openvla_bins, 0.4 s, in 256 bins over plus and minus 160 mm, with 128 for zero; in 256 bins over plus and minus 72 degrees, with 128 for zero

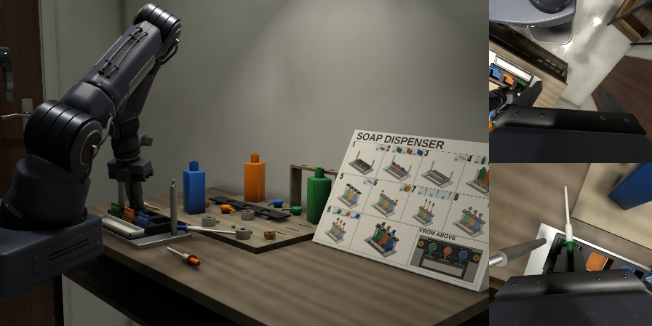R -294 105 1546, 9 92 37, 92 6 -38, 10. L -642 -168 1436, -1 99 16, -93 -6 37, 110. Base. Camera 1192, 0 -99 -16

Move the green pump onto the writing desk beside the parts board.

132 103 131 129 132 128 15 128 128 128 128 128 128 255 128 128 128
